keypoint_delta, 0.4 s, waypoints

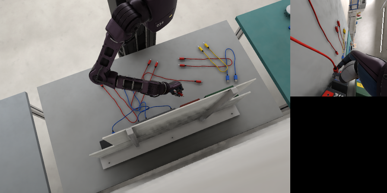R 170 1139 376, 59 71 -40, 56 0 83, 2, tips 13 28 104, 13 48 105, 5 37 54, -8 34 48, -18 35 44. Base. Camera 2058, -2 95 30, 100 2 0

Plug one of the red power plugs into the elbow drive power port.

R421500468455499463459499446t504525489i505476488m500501499r500501499l500500499 B500500500
